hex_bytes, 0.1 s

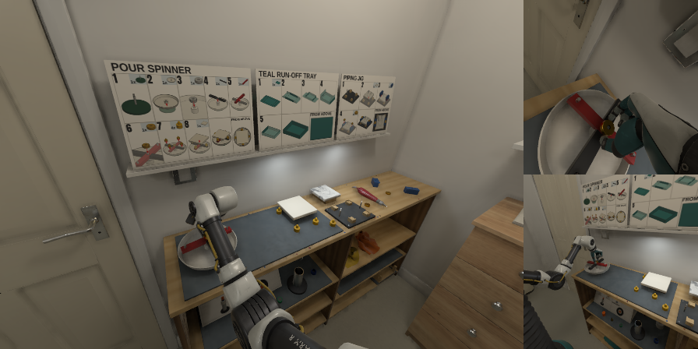R -193 518 544, 2 100 0, -74 1 67, 20, tips 14 23 124, 15 71 126, 7 44 70, -10 40 63, -22 40 56. Base. Head -38 24. Camera 618, 1 44 90, 100 -2 0

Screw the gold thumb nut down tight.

8038047FB8047F958ECB9800800800800800800800800800800800800800800800800800800800800
